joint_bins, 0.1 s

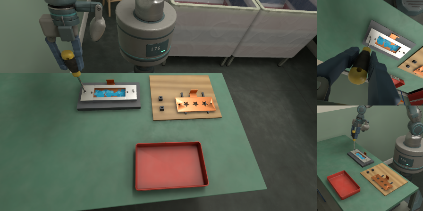R joints 56 21 109 11 38 -50, 367 -437 186, 23 -11 -97, 25 97 -6, 29. Torso joints 144. Base. Camera 818 -426 604, -41 33 -85, 47 88 11

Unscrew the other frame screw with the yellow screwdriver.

123 128 128 110 126 180 1 128 128 128 128
